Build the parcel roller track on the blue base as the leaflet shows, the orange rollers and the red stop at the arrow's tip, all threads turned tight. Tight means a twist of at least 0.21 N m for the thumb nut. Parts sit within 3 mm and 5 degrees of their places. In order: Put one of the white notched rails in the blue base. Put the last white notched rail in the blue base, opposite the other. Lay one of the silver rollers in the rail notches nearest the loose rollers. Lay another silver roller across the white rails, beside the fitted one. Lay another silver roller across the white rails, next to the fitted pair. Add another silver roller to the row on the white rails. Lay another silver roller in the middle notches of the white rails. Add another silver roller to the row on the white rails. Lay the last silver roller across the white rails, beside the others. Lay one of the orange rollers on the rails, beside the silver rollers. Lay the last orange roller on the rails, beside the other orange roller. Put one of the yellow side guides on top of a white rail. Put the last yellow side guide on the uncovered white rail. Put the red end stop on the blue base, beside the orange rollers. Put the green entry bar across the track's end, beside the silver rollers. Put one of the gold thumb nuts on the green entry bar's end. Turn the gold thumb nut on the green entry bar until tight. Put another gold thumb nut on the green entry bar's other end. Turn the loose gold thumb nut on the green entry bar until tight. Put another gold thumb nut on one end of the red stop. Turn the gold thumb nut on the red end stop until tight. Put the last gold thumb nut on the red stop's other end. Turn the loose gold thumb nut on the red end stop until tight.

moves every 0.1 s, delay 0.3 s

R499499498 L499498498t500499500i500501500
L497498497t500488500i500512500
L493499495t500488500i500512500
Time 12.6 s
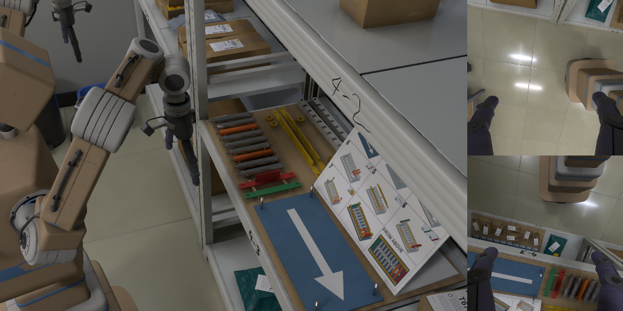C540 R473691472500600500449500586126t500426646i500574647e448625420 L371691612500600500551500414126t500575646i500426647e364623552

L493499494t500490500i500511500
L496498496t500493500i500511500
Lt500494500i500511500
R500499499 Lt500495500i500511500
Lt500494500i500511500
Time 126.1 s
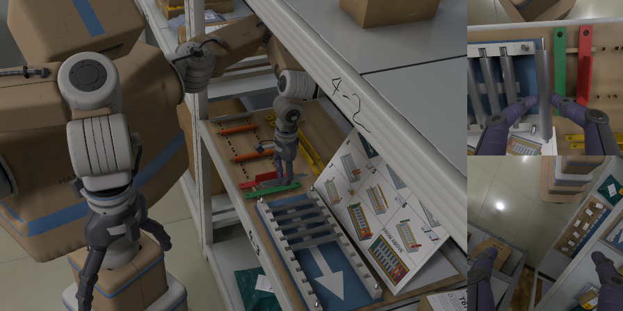C540 R467648359500600500566500575126t500426646i500574647e412584367 L540739505500600498468501595013t500514645i500485646e533649550

L520497441e525493439
L519498444500500500500e520487437
L517500451e513490444
L515503458500500499500
L510508470
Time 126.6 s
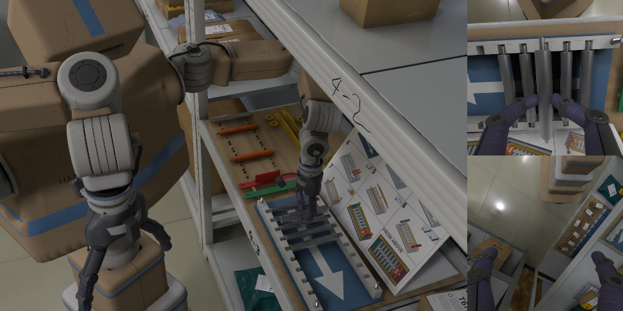C540 R467648359500600500566500575126t500426646i500574647e412584367 L552739473499600500468500595013t500514645i500485646e549649518

L506512479500500499500
L503511489
L500509496
hold
hold
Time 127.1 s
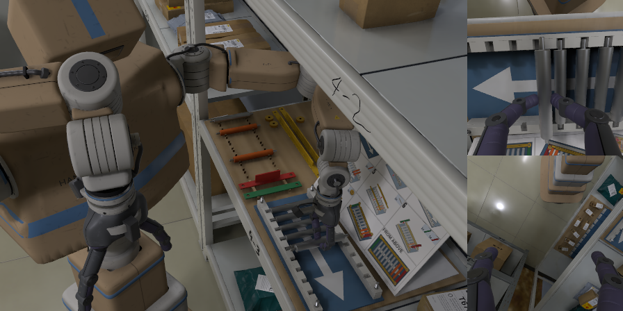C540 R467648359500600500566500575126t500426646i500574647e412584367 L559744455499600501467499595013t500514645i500485646e551651501

hold
L499499500t500478489i500534481
Lt500479490i500532483
L499500500t500481490i500530484
L498501500499500499500t500481491i500529485
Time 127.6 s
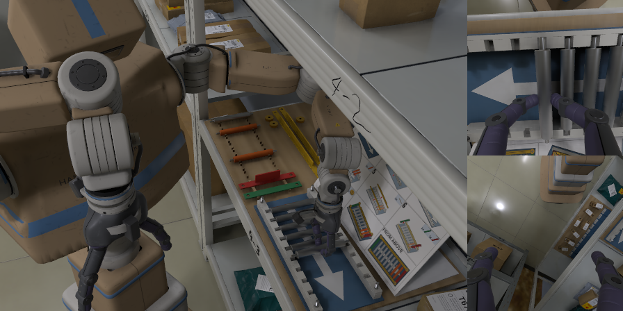C540 R467648359500600500566500575126t500426646i500574647e412584367 L559746455499600500467500595013t500514645i500485646e551651501

L498502500t500482492i500529486
L498502500i500528486
L499502500
L499503500t500483492
L499503500i500527487
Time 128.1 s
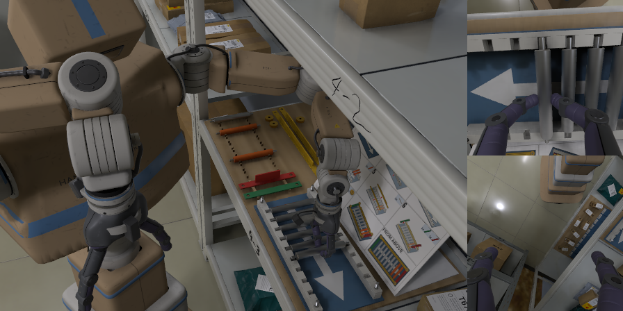C540 R467648359500600500566500575126t500426646i500574647e412584367 L559748455500600499467501595013t500515645i500485646e551652502

L498503500
L498501500
hold
hold
L499499500t500491497i500514495
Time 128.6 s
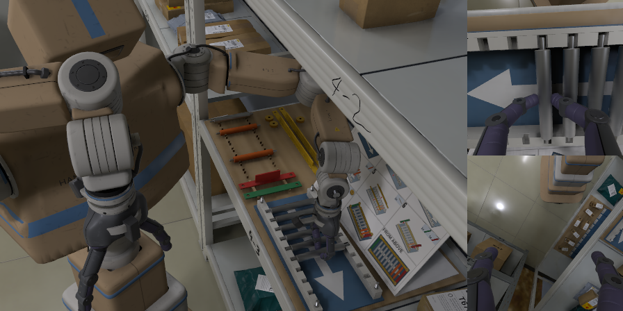C540 R467648359500600500566500575126t500426646i500574647e412584367 L559750455500600500467501595013t500515645i500485646e551654501

Lt500499500i500501500
Lt500502500i500498500
Lt500502500i500497500
hold
Lt500501500
L498494501
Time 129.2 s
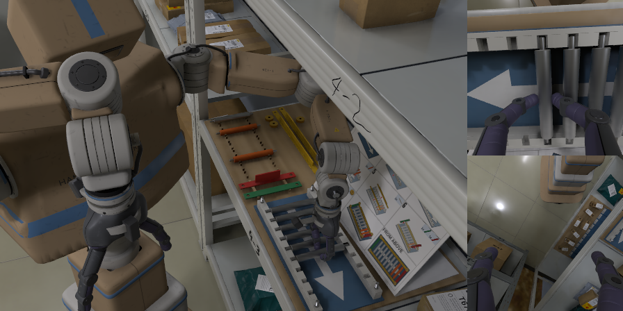C540 R467648359500600500566500575126t500426646i500574647e412584367 L559750455500600499467501595016t500516646i500484647e551654501

L498485502
L495478509501500500500
L491475521t500501500
L485480536502500501500
L480489550502500501500t500501500
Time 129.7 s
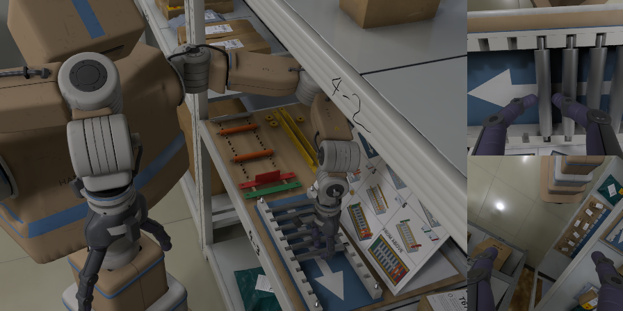C540 R467648359500600500566500575126t500426646i500574647e412584367 L559748455500600499467501595020t500518646i500482647e551653502

L477496560503500501500t500501500e491496548
L476499562503500501500e486497550
L475499562503500502500e481499551
L475499561503500502500e476499552
L476499561503500501500
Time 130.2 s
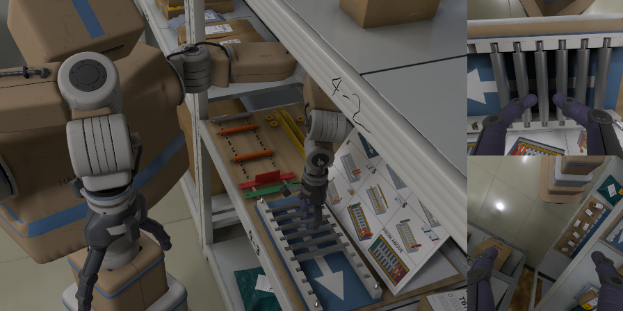C540 R467648359500600500566500575126t500426646i500574647e412584367 L550740479500600503467497595021t500519646i500482647e546648527

L476499560503500501500
L475499562504500502500
L476499561
L476500560503500501500e452490539
L475500560503500501500e452479530
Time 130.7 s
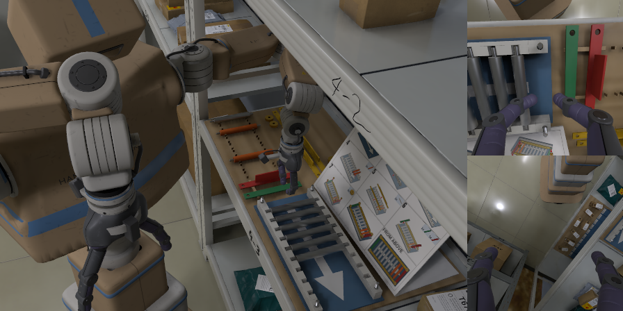C540 R467648359500600500566500575126t500426646i500574647e412584367 L537740512498600507468492594021t500519646i500482647e528648555

L476499560503501501500e454473523
L477499563503501501500e451478519
L478501561503500500500e451485515
L476502561503500500500e455488510
L476501561503500501500e458490507
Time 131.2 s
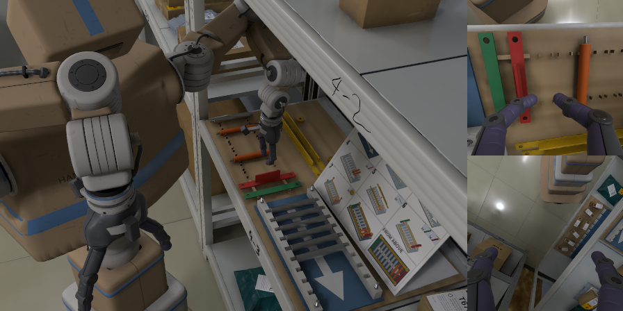C540 R467648359500600500566500575126t500426646i500574647e412584367 L525741544495599512469487594021t500519646i500482647e501638571

L475501562503500501500
L476502560503501500500
L477502557503501500500
L479501554503500501500
L481500547503500501500
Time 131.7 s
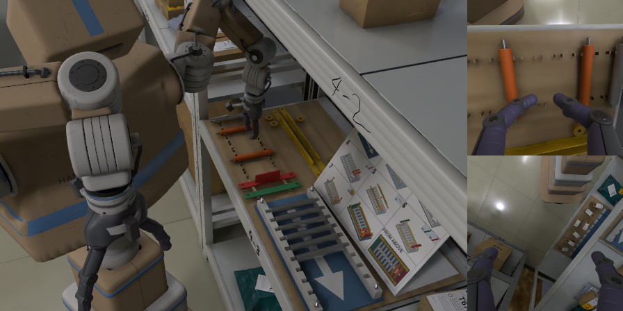C540 R467648359500600500566500575126t500426646i500574647e412584367 L512743576494598516468482593021t500519646i500482647e480633574

L484500538
L488500529502500500500e494506501
L491500521
L494499514
L496499508
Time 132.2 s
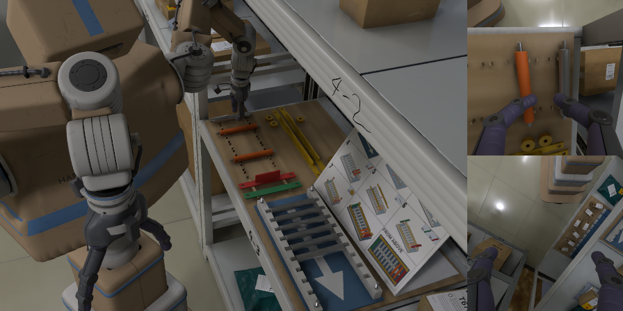C540 R467648359500600500566500575126t500426646i500574647e412584367 L503744601493598520469479593021t500519646i500482647e475633574

hold
hold
hold
hold
L499502501501500500500
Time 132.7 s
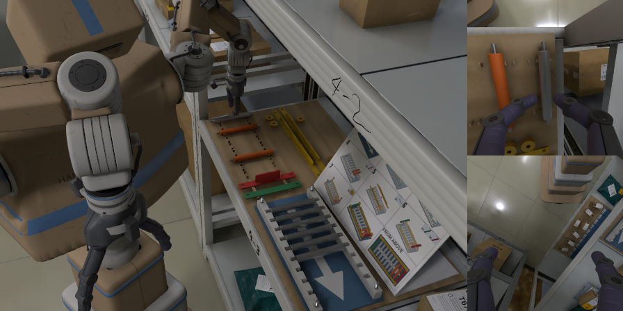C540 R467648359500600500566500575126t500426646i500574647e412584366 L501744607492598521469478593021t500519646i500482647e474634574

L498507502502500500500
L498513503503499500500
L498517504503499500500
L498516505
L498513504501500500500
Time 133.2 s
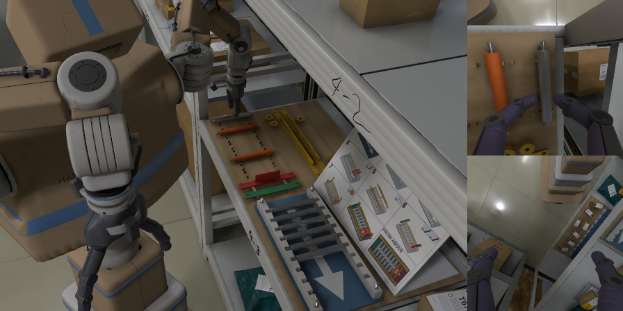C540 R467648359500600500566500575126t500426646i500574647e412584366 L501748607492597523469476592021t500519646i500482647e475637575

L498509502
L498504501
L498501500
Li500499500
hold
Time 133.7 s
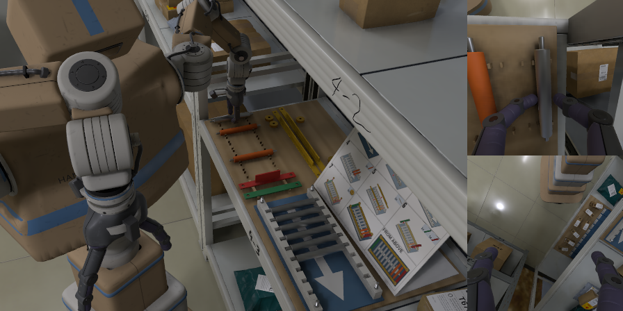C540 R467648359500600500566500575126t500426646i500574647e412584366 L500754609492597525469474591021t500519646i500482646e477642575

hold
Lt500496501i500503501
Lt500496500
Lt500495500i500504501
Lt500499500i500501500
Lt500490496i500514494
Lt500480491i500528486
